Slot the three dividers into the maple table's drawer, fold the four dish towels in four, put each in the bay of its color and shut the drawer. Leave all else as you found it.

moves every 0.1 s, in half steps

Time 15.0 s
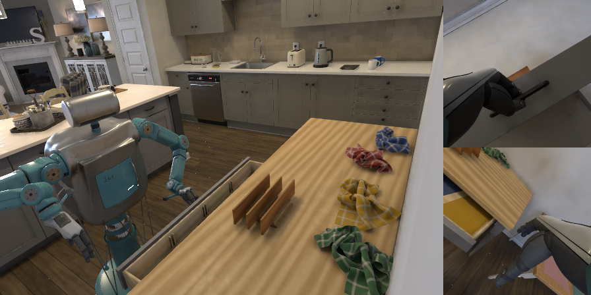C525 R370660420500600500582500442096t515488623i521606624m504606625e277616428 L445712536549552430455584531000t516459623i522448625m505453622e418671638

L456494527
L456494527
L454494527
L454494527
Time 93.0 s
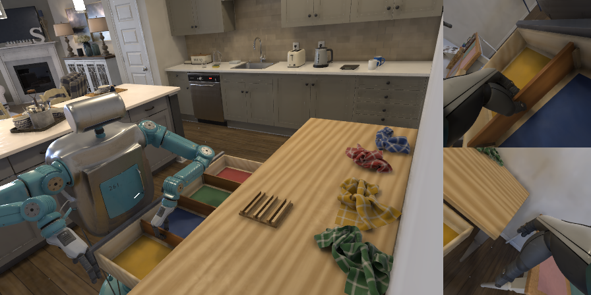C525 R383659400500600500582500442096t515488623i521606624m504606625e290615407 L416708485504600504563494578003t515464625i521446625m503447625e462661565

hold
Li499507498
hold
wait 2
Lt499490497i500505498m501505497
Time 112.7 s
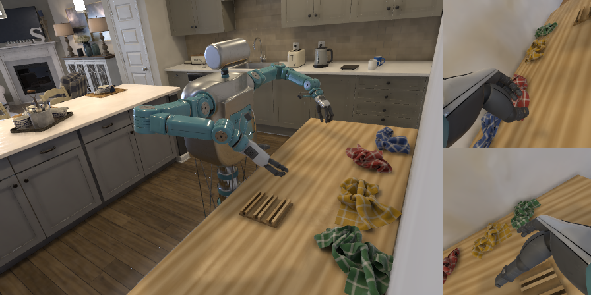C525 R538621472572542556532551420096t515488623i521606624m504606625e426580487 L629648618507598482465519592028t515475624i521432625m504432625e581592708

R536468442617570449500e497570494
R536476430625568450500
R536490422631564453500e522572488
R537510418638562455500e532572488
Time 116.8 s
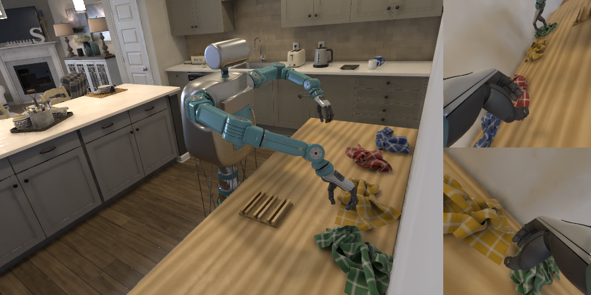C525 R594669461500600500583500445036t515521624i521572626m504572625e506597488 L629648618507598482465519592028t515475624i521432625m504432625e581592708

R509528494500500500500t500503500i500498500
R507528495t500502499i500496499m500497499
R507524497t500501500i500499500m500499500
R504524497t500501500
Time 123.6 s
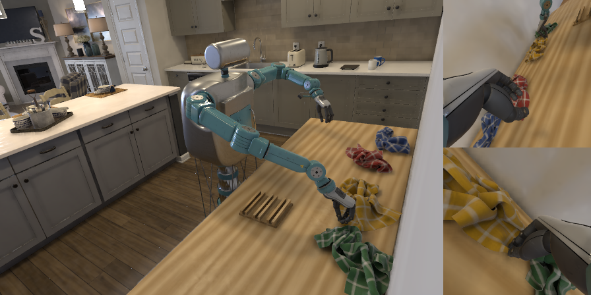C525 R596686460500600500583500445000t516539626i522551626m505549625e512611496 L629648618507598482465519592028t515475624i521432625m504432625e581592708

R496470501
R493460503
R487456509
R484452511
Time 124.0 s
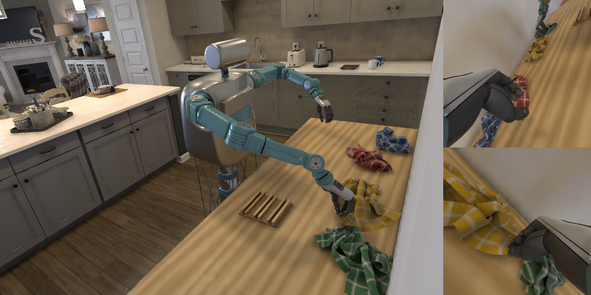C525 R594677461500600500583500445000t516540625i522551626m505548625e508605490 L629648618507598482465519592028t515475624i521432625m504432625e581592708

R482448512
R480446514
R477442517e467454476
R473440517e467452478
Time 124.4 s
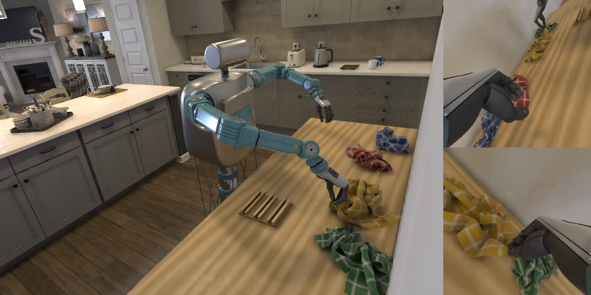C525 R589665464500600500583500445000t516540625i522551626m505548625e500596485 L629648618507598482465519592028t515475624i521432625m504432625e581592708

R471438518
R469436520
R470436522500500498500
R468438522497500496500
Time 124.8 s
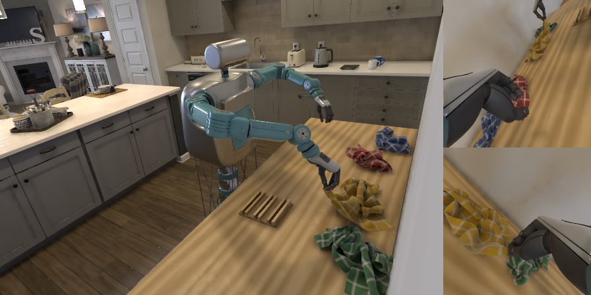C525 R583652469502600499583498445000t516540625i522551626m505548625e492587481 L629648618507598482465519592028t515475624i521432625m504432625e581592708

R468438522497500496500
R466438523497502494500e455464490
R466440523494502491500
R464440525494500489500
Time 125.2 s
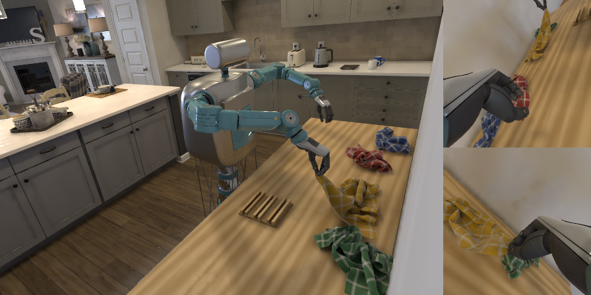C525 R575639474507600495582491444000t516540625i522551626m505548625e482580478 L629648618507598482465519592028t515475624i521432625m504432625e581592708

R464440525491500487500
R462442526491502487500
R462442526491502487500
R464444525491502485500
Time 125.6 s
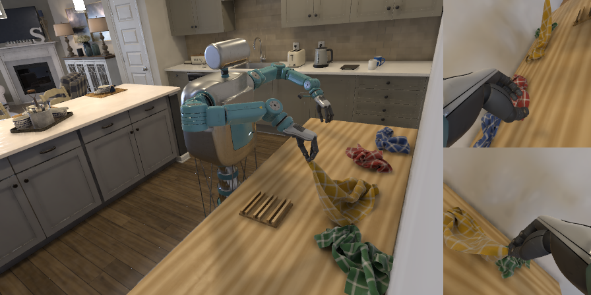C525 R568626479518598488580479444000t516540625i522551626m505548625e471578477 L629648618507598482465519592028t515475624i521432625m504432625e581592708

R468448524491502487500
R475462519492500491500
R484474511495500495500e482490501
Re492492501
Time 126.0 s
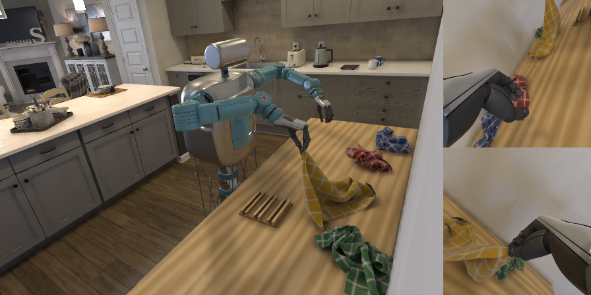C525 R563618482524596483578471445000t516540625i522551626m505548625e464576477 L629648618507598482465519592028t515475624i521432625m504432625e581592708

hold
R500500500
hold
hold
hold
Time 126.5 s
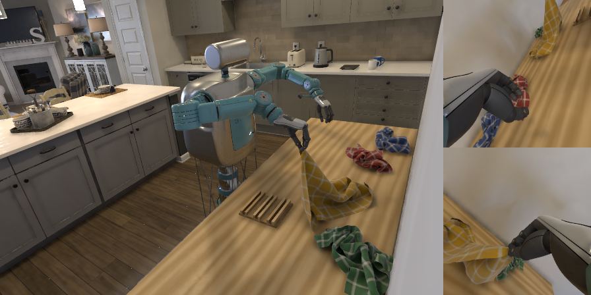C525 R563618482523596483578471445000t516540625i522551626m505548625e464576477 L629648618507598482465519592028t515475624i521432625m504432625e581592708

hold
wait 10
R503492504500500498500
R503480507497498494500
R507460513497496493500
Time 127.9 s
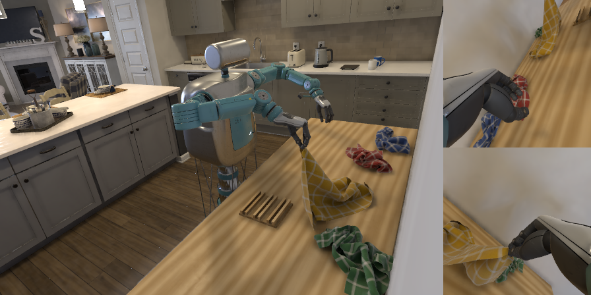C525 R564615483526595482578469446000t516540625i522551626m505548625e464575477 L629648618507598482465519592028t515475624i521432625m504432625e581592708

R509444517494496491500
R512436520494496489500
R512434520493496487500e503474507
R512432520493496487500
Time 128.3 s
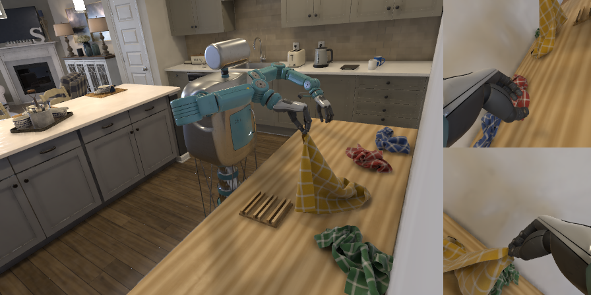C525 R567601487534592479577460450000t515540625i522550626m505548625e464571478 L629648618507598482465519592028t515475624i521432625m504432625e581592708

R512430522491496487500
R512432522491496487500
R512432520493496487500
R512432520494496489500
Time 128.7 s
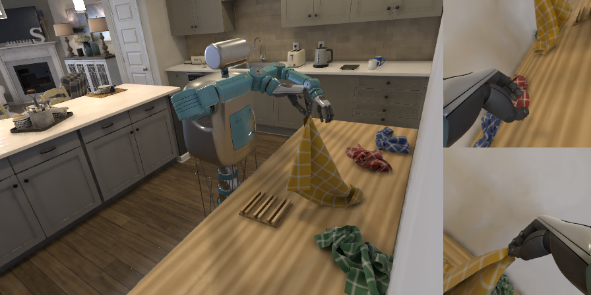C525 R570587492543587475574450455000t515540625i522550626m505548625e466567480 L629648618507598482465519592028t515475624i521432625m504432625e581592708

R512432520493496487500e506472511
R512434522493496487500
R512432522491496487500
R512432520491496487500
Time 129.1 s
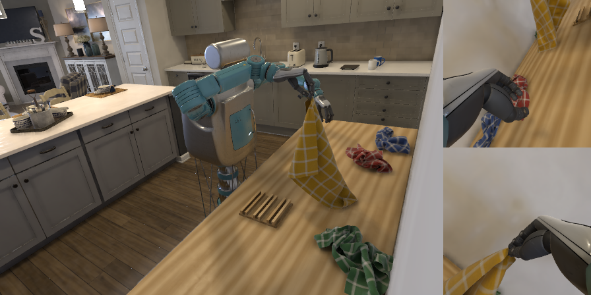C525 R573572496551581472571441460000t515540625i522550626m505548625e468561482 L629648618507598482465519592028t515475624i521432625m504432625e581592708

R512432520493496487500
R512432520493496487500e509474515
R512434520493496487500e509474515
R512436520493496487500e511476514
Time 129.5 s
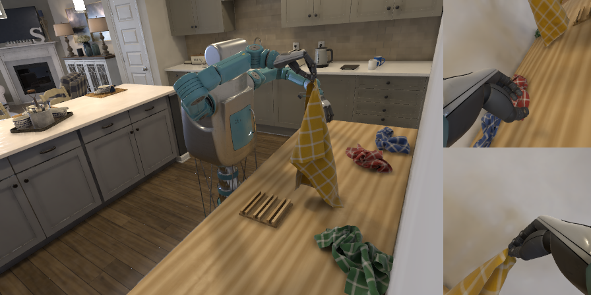C525 R576557500559575470566433465000t515540625i522550626m505548625e470556485 L629648618507598482465519592028t515475624i521432625m504432625e581592708

R512440518494496489500
R509454513494496491500
R506472509
R503486504
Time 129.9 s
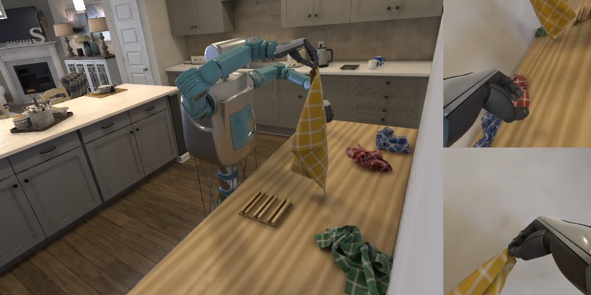C525 R578549503564570469563429468000t515540625i522550626m505548625e472553487 L629648618507598482465519592028t515475624i521432625m504432625e581592708

R500496502
hold
hold
hold
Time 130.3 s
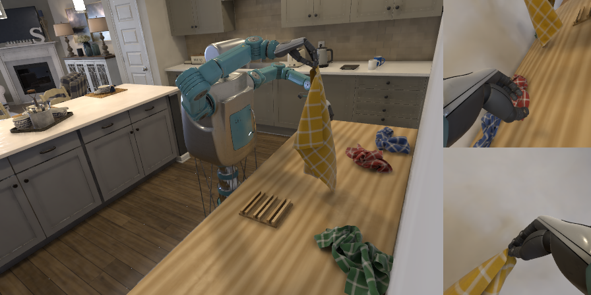C525 R578548503564570469563429469000t515540625i522550626m505548625e472553487 L629648618507598482465519592028t515475624i521432625m504432625e581592708

hold
hold
hold
hold
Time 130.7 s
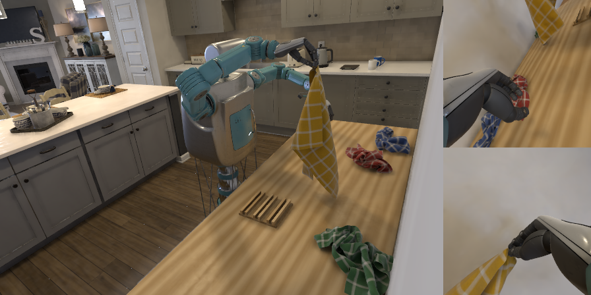C525 R578548503564570469563429469000t515540625i522550626m505548625e472553487 L629648618507598482465519592028t515475624i521432625m504432625e581592708

hold
hold
hold
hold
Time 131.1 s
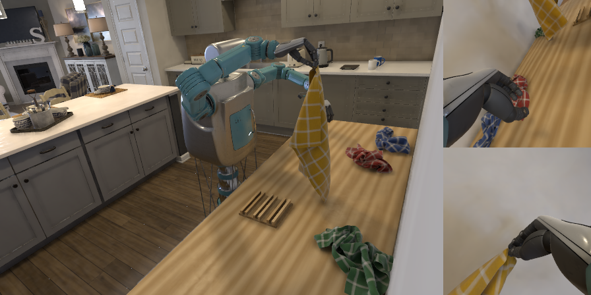C525 R578548503564570469563429469000t515540625i522550626m505548625e472553487 L629648618507598482465519592028t515475624i521432625m504432625e581592708

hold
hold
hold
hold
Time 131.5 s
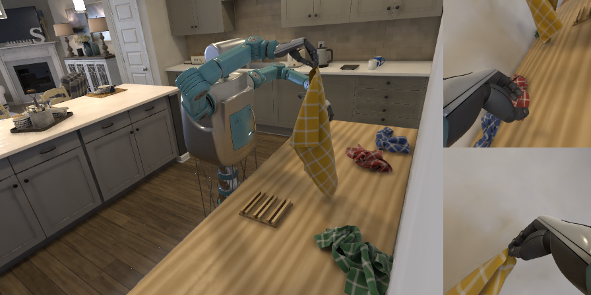C525 R578548503564570469563429468000t515540625i522550626m505548625e472553487 L629648618507598482465519592028t515475624i521432625m504432625e581592708

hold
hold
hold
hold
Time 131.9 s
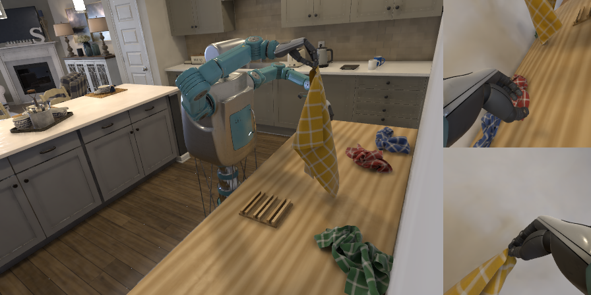C525 R578548503564570469563429469000t515540625i522550626m505548625e472553487 L629648618507598482465519592028t515475624i521432625m504432625e581592708

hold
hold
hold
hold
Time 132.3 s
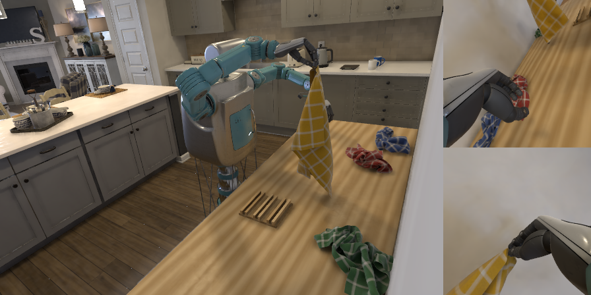C525 R578548503564570469563429469000t515540625i522550626m505548625e472553487 L629648618507598482465519592028t515475624i521432625m504432625e581592708

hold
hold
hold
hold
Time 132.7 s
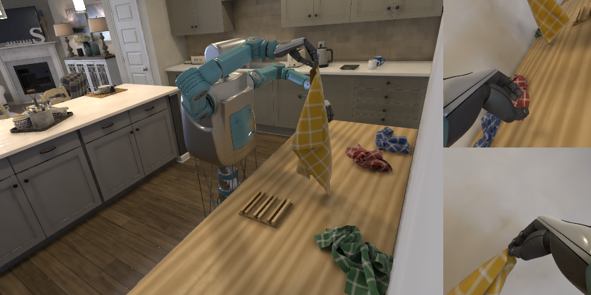C525 R578548503564570469563429469000t515540625i522550626m505548625e472553487 L629648618507598482465519592028t515475624i521432625m504432625e581592708

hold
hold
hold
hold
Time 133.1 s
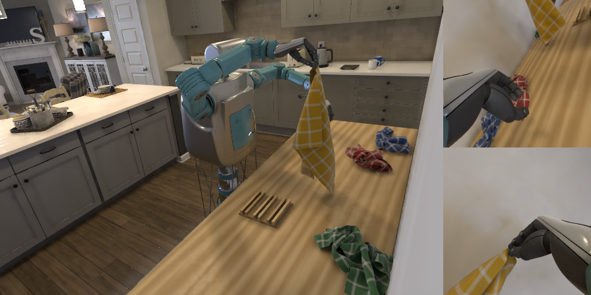C525 R578548503564570469563429469000t515540625i522550626m505548625e472553487 L629648618507598482465519592028t515475624i521432625m504432625e581592708

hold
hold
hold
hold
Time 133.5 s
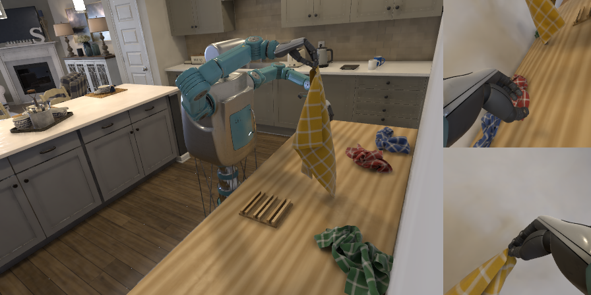C525 R578548503564570469563429469000t515540625i522550626m505548625e472553487 L629648618507598482465519592028t515475624i521432625m504432625e581592708

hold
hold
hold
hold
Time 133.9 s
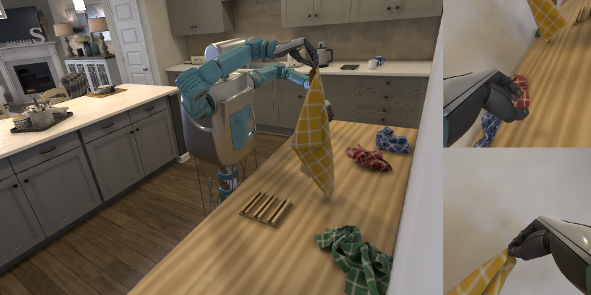C525 R578548503564570469563429469000t515540625i522550626m505548625e472553487 L629648618507598482465519592028t515475624i521432625m504432625e581592708

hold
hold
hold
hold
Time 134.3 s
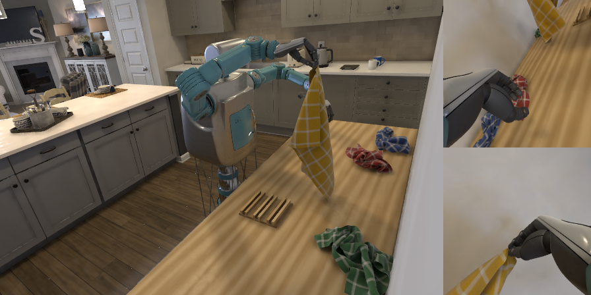C525 R578548503564570469563429469000t515540625i522550626m505548625e472553487 L629648618507598482465519592028t515475624i521432625m504432625e581592708

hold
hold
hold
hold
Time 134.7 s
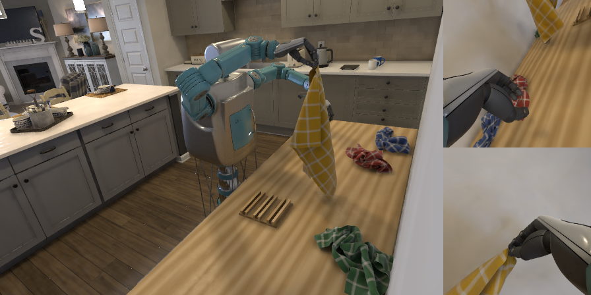C525 R578548503564570469563429469000t515540625i522550626m505548625e472553487 L629648618507598482465519592028t515475624i521432625m504432625e581592708

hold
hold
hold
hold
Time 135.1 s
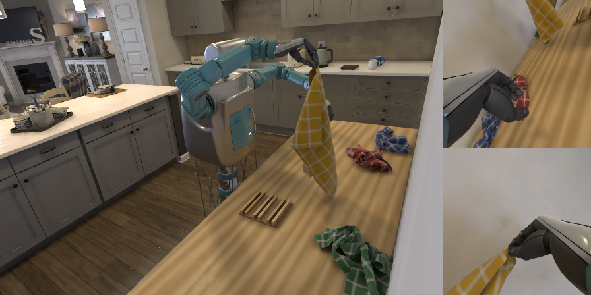C525 R578548503564570469563429469000t515540625i522550626m505548625e472553487 L629648618507598482465519592028t515475624i521432625m504432625e581592708

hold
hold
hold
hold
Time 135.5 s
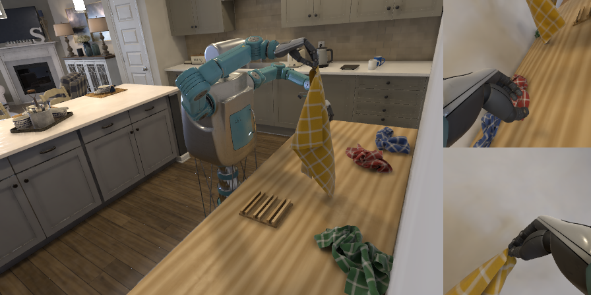C525 R578548503564570469563429469000t515540625i522550626m505548625e472553487 L629648618507598482465519592028t515475624i521432625m504432625e581592708

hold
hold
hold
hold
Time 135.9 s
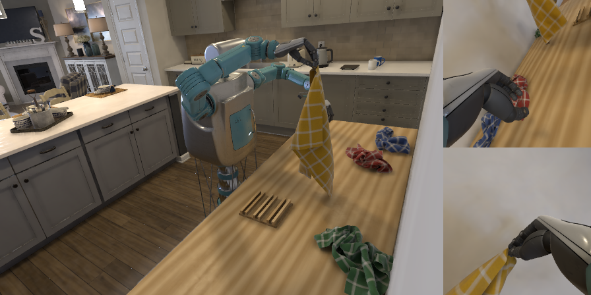C525 R578548503564570469563429469000t515540625i522550626m505548625e472553487 L629648618507598482465519592028t515475624i521432625m504432625e581592708

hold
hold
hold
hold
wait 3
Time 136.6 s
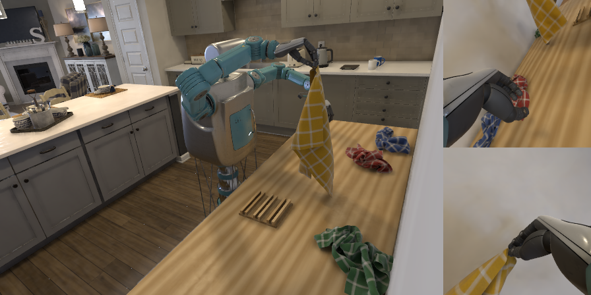C525 R578548503564570469563429469000t515540625i522550626m505548625e472553487 L629648618507598482465519592028t515475624i521432625m504432625e581592708

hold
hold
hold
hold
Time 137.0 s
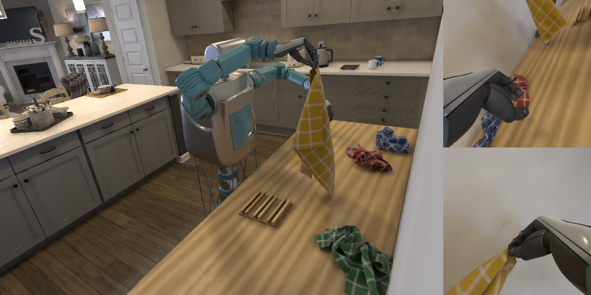C525 R578548503564570469563429469000t515540625i522550626m505548625e472553487 L629648618507598482465519592028t515475624i521432625m504432625e581592708

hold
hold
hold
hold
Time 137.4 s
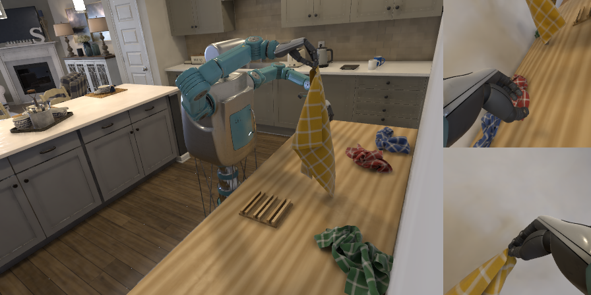C525 R578548503564570469563429469000t515540625i522550626m505548625e472553487 L629648618507598482465519592028t515475624i521432625m504432625e581592708

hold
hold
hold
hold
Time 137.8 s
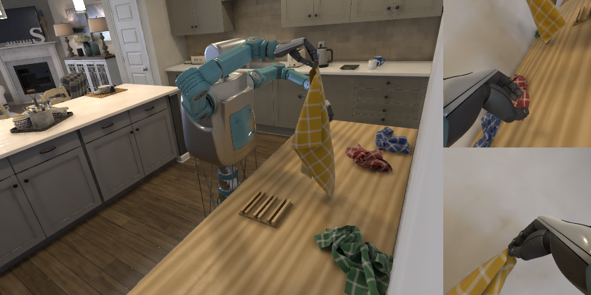C525 R578548503564570469563429469000t515540625i522550626m505548625e472553487 L629648618507598482465519592028t515475624i521432625m504432625e581592708

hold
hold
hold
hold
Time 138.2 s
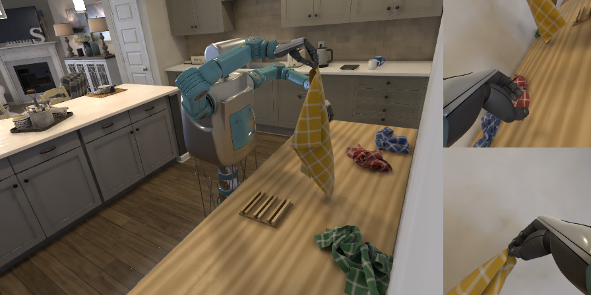C525 R578548503564570469563429469000t515540625i522550626m505548625e472553487 L629648618507598482465519592028t515475624i521432625m504432625e581592708

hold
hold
R500498500496496501500
R500498502492492501500
R498498502489488504500
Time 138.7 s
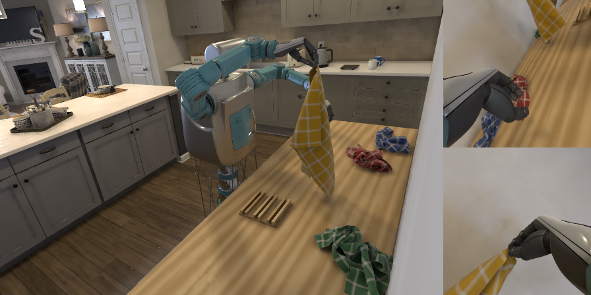C525 R578548503564570468565428474000t515540625i522550626m505548625e472553487 L629648618507598482465519592028t515475624i521432625m504432625e581592708

R498498502485482509500
R498496502483478509500
R499496504483476509500
R499496504481476510500
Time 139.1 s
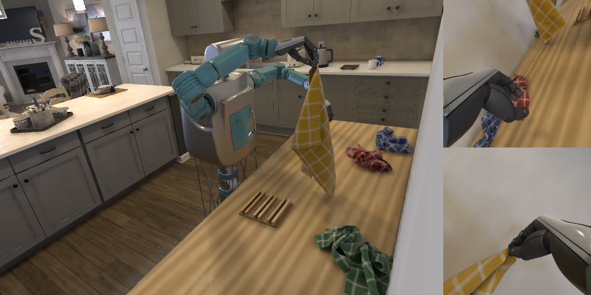C525 R577548504564571470572431494000t515540625i522550626m505548625e469554485 L629648618507598482465519592028t515475624i521432625m504432625e581592708

R499498504481476510500
R499496504481474510500
R499496504481474510500e492500500
R498496502481476510500
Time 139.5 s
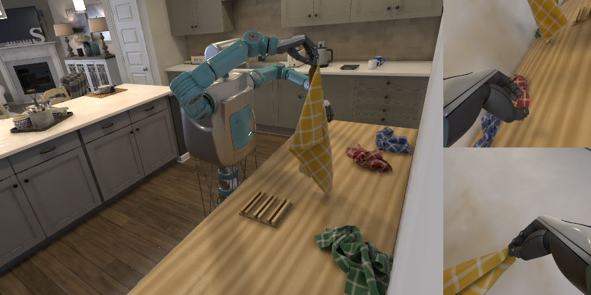C525 R577547505564571472576438517000t515540625i522550626m505548625e467555485 L629648618507598482465519592028t515475624i521432625m504432625e581592708

R499496504481476510500
R501496504481476510500t502521492
R501496504481476510500
R499498504481476510500
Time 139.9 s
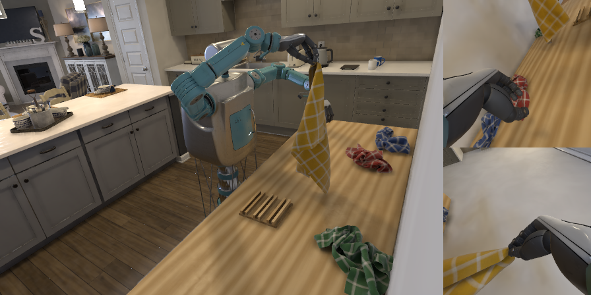C525 R577546506564572474576447538000t515540625i522550626m505548625e468555485 L629648618507598482465519592028t515475624i521432625m504432625e581592708

R499498504481476510500
R499496504481476510500
R501496504480476510500
R501498504480476510500
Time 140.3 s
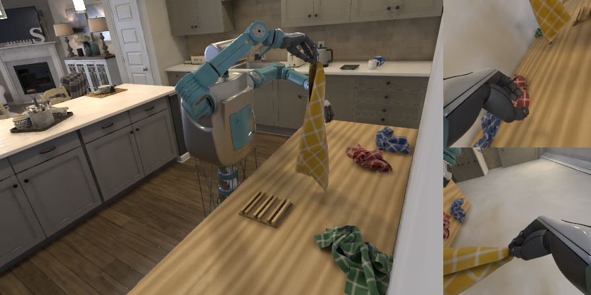C525 R577545507563573475570459558000t515540625i522550626m505548625e472556485 L629648618507598482465519592028t515475624i521432625m504432625e581592708

R499498504481476510500
R499496504481476510500e520494506
R499496504481476510500
R499496506481476510500
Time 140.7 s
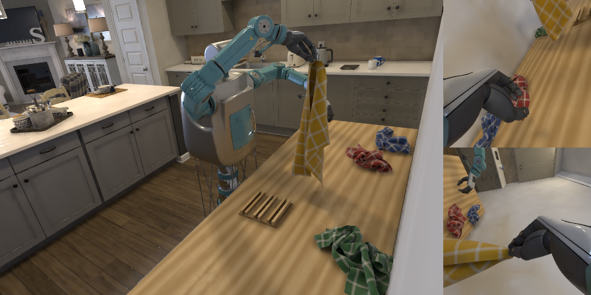C525 R577545508563574476561473574000t514541625i522550626m505548625e476555486 L629648618507598482465519592028t515475624i521432625m504432625e581592708

R501498504481476510500
R501496504481476510500
R499496504480476510500
R499496504480476510500
